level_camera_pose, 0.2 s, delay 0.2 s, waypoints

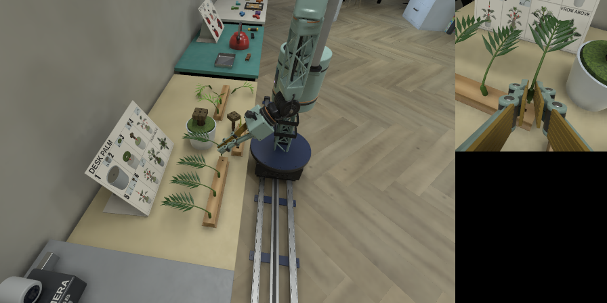R -7 747 736, -74 66 -9, -11 1 99, 11. Base. Camera 1583, 1 72 69, 100 -2 0
R498687434426566491489501599011 B500500500

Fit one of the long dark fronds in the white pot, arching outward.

R488672441426567492490500600000
